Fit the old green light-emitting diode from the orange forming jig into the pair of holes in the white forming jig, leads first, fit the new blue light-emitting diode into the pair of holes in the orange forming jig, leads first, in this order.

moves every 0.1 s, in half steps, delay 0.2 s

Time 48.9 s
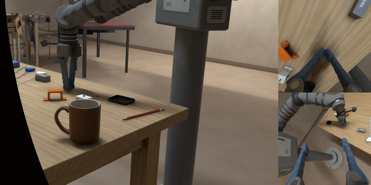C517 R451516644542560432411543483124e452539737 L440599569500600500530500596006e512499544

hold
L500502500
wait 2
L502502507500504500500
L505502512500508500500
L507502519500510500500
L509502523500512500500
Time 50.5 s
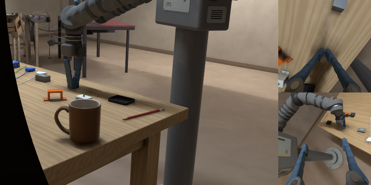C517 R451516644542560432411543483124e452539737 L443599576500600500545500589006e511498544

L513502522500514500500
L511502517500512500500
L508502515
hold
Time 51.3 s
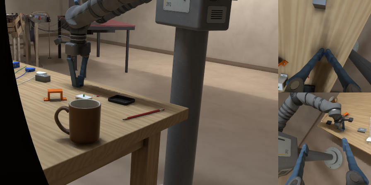C517 R451516644542560432411543483124e452539737 L446599582500600500555500583006e511497545

hold
L506502505500502500500
L512502507
L518502513500504500500
L523502514501504498500
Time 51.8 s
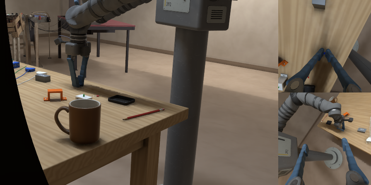C517 R451516644542560432411543483124e452539737 L447599582500600500556500583006e511497545

L526502516501506498500
L530502517501506498500
L531502519500506500500
L531502519500506500500
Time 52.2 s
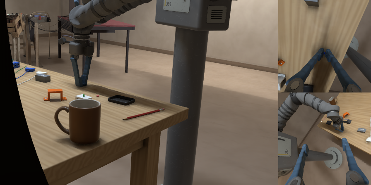C517 R451516644542560432411543483124e452539737 L450599585500600500558500581006e512496544

L529502519500506500500
L527502517
L524502515501504498500
L521502512501504498500
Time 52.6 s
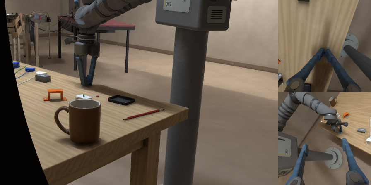C517 R451516644542560432411543483124e452539737 L454599588499600500561500579006e513495542

hold
hold
L504502501
hold
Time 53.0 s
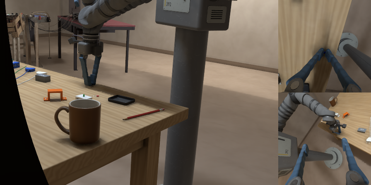C517 R451516644542560432411543483124e452539737 L457599589500600500562500578006e513495541

hold
hold
hold
hold
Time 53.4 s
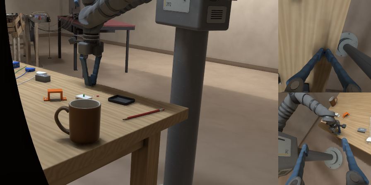C517 R451516644542560432411543483124e452539737 L458599590500600500562500578006e514495541

hold
L504502501500504500500
L509502505500508500500
L513502506500512500500
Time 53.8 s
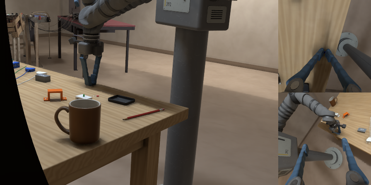C517 R451516644542560432411543483124e452539737 L458599590500600500562500578006e514495541

L516502508500514500500
L518502510500516500500
L522502511500518500500
L524502512500520500500
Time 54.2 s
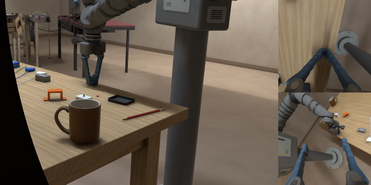C517 R451516644542560432411543483124e452539737 L460599590500600500567500574006e514494541

L525502511500520500500
L524502509500518500500
L520502507500516497500
L519502505500514497500
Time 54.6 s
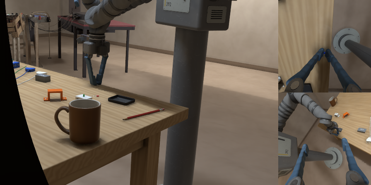C517 R451516644542560432411543483124e452539737 L463599592499600500575501566006e514493540

L515502504498512499500
L512502502500510500500
L507502501
hold
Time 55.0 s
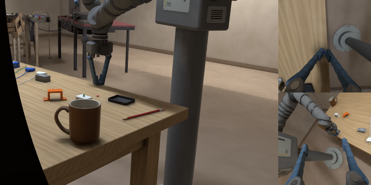C517 R451516644542560432411543483124e452539737 L466599593500600500580500560006e515492540

hold
hold
hold
L500502500500504500500
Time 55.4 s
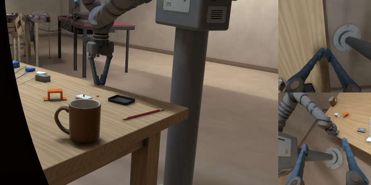C517 R451516644542560432411543483124e452539737 L466599593500600500581500559006e515492540

L502502501500508500500
L503502503500514500500
L505502504500518500500
L506502502500520500500
L507500504500520500500
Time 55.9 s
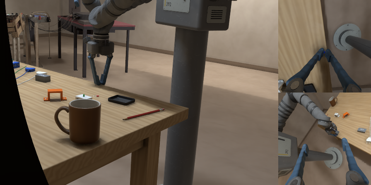C517 R451516644542560432411543483124e452539737 L467599594500600500583500555006e515492540

L507500504500520500500
L506500505500520500500
L505500504500518500500
L503500503500516500500
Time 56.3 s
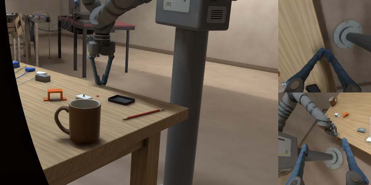C517 R451516644542560432411543483124e452539737 L468599594500600500589500546006e515491540

hold
hold
hold
hold
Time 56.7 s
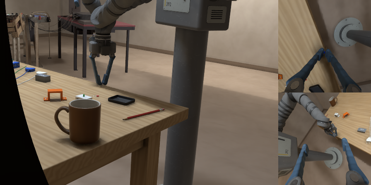C517 R451516644542560432411543483124e452539737 L468599594500600500592500538006e514491540

hold
hold
L502500501
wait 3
L500500500500500500507
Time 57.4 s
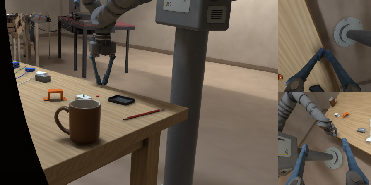C517 R451516644542560432411543483124e452539737 L468599595500600500592500538006e514490540

hold
hold
hold
hold
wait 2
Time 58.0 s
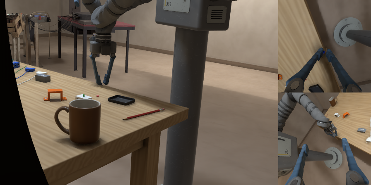C517 R451516644542560432411543483124e452539737 L469599595500600500592500538013e515490540

L500496500
L499490502500500503500
L499490502501502508500
L497492503501506514500
L496498505504508524500
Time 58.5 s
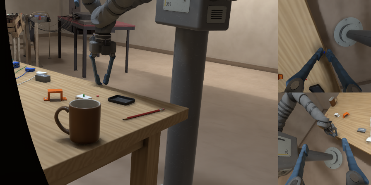C517 R451516644542560432411543483124e452539737 L468599595500600500592500538013e515490540

L495500506503512531500
L496500507505512538500
L497500510505514541500
L497500510503514539500
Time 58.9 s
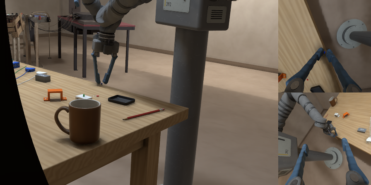C517 R451516644542560432411543483124e452539737 L468598595489599501593510535013e517489537

L497500510505512535500
L498500509502510528500
L499500507503506521500
hold
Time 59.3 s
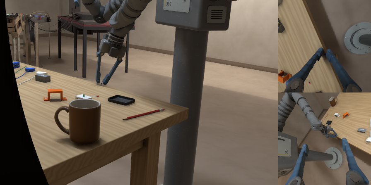C517 R451516644542560432411543483124e452539737 L467598597469595505591529528013e521491532

hold
hold
hold
hold
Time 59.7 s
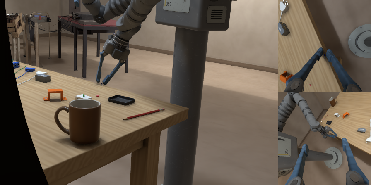C517 R451516644542560432411543483124e452539737 L467598597460592507589537526013e524493530

L500502500502500507496
L501502498504500514500
L503504500506500518500e524524478
L503502500506500518500
L502504501
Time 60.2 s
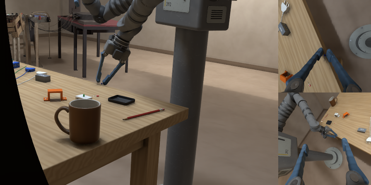C517 R451516644542560432411543483124e452539737 L467598598458590508588539526013e525495529

L499506502
L497506500
L497506500
L497504500
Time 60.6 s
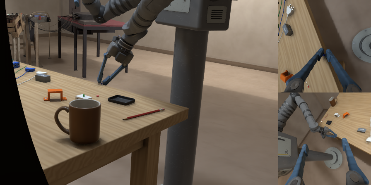C517 R451516644542560432411543483124e452539737 L467599598451587510585545528008e528498526

hold
hold
hold
hold
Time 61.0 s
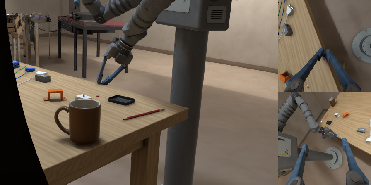C517 R451516644542560432411543483124e452539737 L467600598451587510585545528008e527499526

hold
hold
L500500500500500500503
L500500500500500500503
L500500500500500500503
L500500500500500500503
L500500500500500500496
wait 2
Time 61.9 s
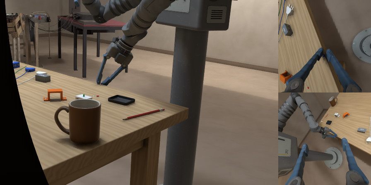C517 R451516644542560432411543483124e452539737 L467600598451587510585545528011e527499526

hold
hold
hold
L498494499
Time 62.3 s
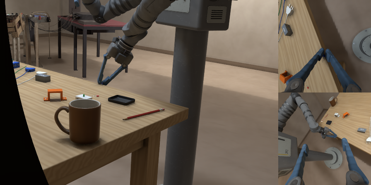C517 R451516644542560432411543483124e452539737 L467600598451587510585545528004e527499526

L498486496
L494478485
L489472470
L487472460
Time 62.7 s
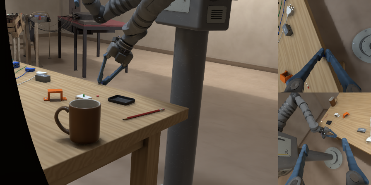C517 R451516644542560432411543483124e452539737 L467599598451587510585545528004e528498526

L487474463
L491482474
hold
hold
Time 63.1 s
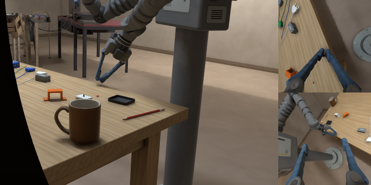C517 R451516644542560432411543483124e452539737 L465594592451586510585545528004e531494524

hold
hold
L499498483501502496500
L497496463501504493500
L493492434502508486500
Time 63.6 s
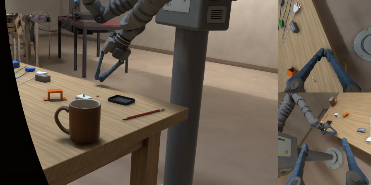C517 R451516644542560432411543483124e452539737 L465594591451587510585545527004e532493523

L491488411501512480500e531442484
L487484390501514474500e541454477
L486480376503516471500e545470475
L484478369504518470500e539486478
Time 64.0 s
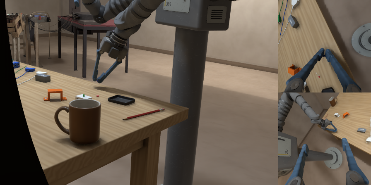C517 R451516644542560432411543483124e452539737 L464593581458590512589538524004e535488521

L484476367506518468500
L484476369507520470500
L486476371507520470500
L489478373507520470500
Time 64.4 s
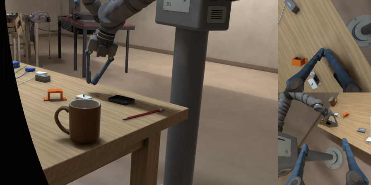C517 R451516644542560432411543483124e452539737 L461590559475595516596523516004e541484517

L488480380507520472500
L490492400506516477500
L493506421504512483500
L496520452502508488500
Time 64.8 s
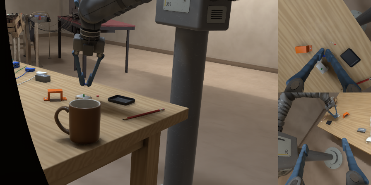C517 R451516644542560432411542483124e452539737 L459586539493597522600506506004e540486518

L498528475
L499524492
hold
hold
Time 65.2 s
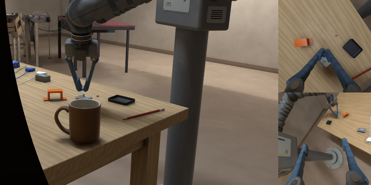C517 R451516644542560432411542483124e452539737 L458589531500597524600500502004e535491521

hold
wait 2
L500502500
L499506502
L499508502
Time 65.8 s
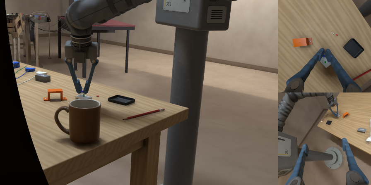C517 R451516644542560432411543483124e452539737 L458590531500597524600500502004e534492521

L499508504
hold
hold
hold
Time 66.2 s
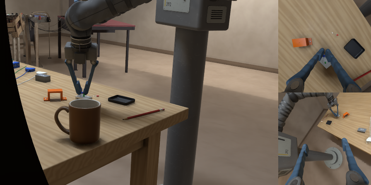C517 R451516644542560432411543483124e452539737 L458591532500597524600500502004e534492521

hold
hold
L500500500500500500508
hold
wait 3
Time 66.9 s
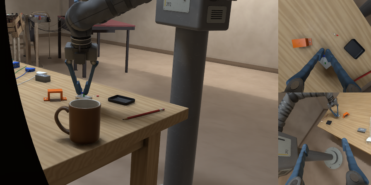C517 R451516644542560432411543483124e452539737 L458591532500597524600500502005e534492521

hold
hold
hold
L498500499502500507500
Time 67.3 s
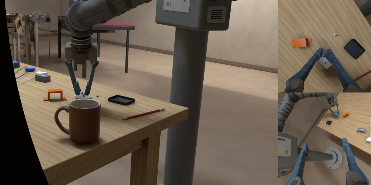C517 R451516644542560432411543483124e452539737 L458591532500597524600500502014e534492521

L498500499503500513500
L501500498504502524500
L500500500504502532500
L500500500506502539500
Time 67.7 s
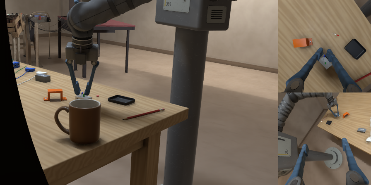C517 R451516644542560432411543483124e452539737 L458591532496597524600503502014e535492520

L500500500508502543500
L500498500508504546500
L500498500507504548500
L498496499507502545500
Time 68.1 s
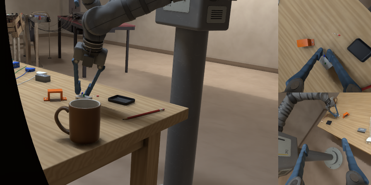C517 R451516644542560432411543483124e452539737 L458592532477593527597524501014e547494513

L500496500506502539500
L498496499506502531500
L500498500504502524500
hold
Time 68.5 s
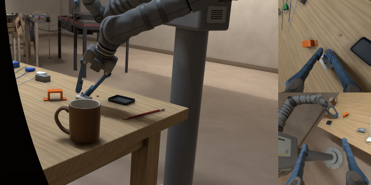C517 R451516644542560432411543483124e452539737 L458591532457585531589545500014e560499508

hold
hold
hold
hold
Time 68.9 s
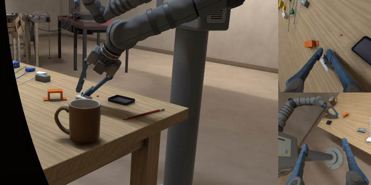C517 R451516644542560432411543483124e452539737 L458591532450581532585553500014e566502507

L500500500500500500496
hold
L502500501
hold
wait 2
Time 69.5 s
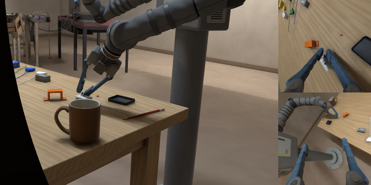C517 R451516644542560432411543483124e452539737 L458591532450581532585553500010e566503507

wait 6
L500500500500500500496
hold
hold
hold
hold
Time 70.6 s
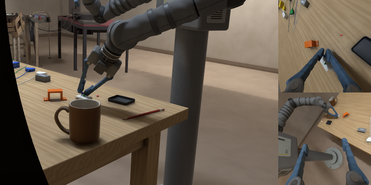C517 R451516644542560432411543483124e452539737 L458591532450581532585553500004e566502507

hold
L500488500
L501480498499500502500
L512476495498500506500
L523482491494500510500
L537490484492498516500
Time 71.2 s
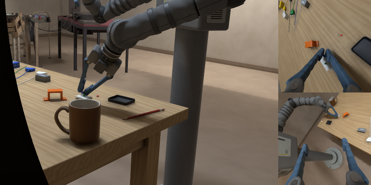C517 R451516644542560432411543483124e452539737 L458590532450580532585553500004e566502506

L545496480489498519500e570492488
L545502480489500519500e569496490
L540504484490500518500
L526512491494500513500
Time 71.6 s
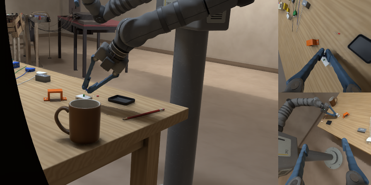C517 R451516644542560432411543483124e452539737 L463587530444578528581559499004e574500505

L514518496
L504524498
L498524499
hold
